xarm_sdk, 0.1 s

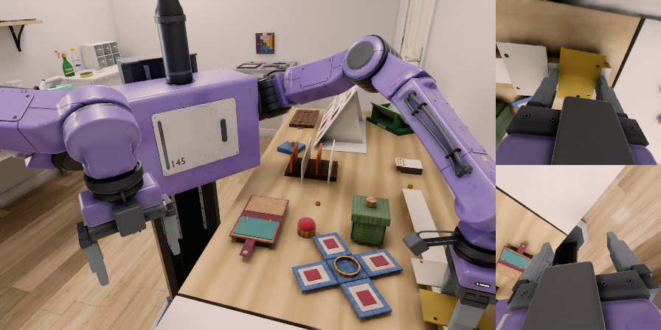R 368 -210 977, 0 0 -100, 0 -100 0, 94. L 628 220 836, 0 0 -100, 61 -79 0, 65. Base. Camera 747 -232 1303, -77 44 -47, 52 85 -5
right.set_servo_cartesian([367.8, -209.9, 977.4, -180.0, -0.1, 0.1])
right.set_gripper_position(850)
left.set_servo_cartesian([627.6, 220.2, 836.1, 179.9, -0.1, 37.8])
left.set_gripper_position(592)
base.move(0.0, 0.0, 0.0)

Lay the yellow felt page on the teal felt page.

right.set_servo_cartesian([368.0, -209.6, 977.5, -180.0, -0.1, 0.1])
left.set_servo_cartesian([626.9, 221.4, 833.9, 179.9, 0.0, 37.7])
left.set_gripper_position(556)
base.move(-0.2, 0.0, 0.0)
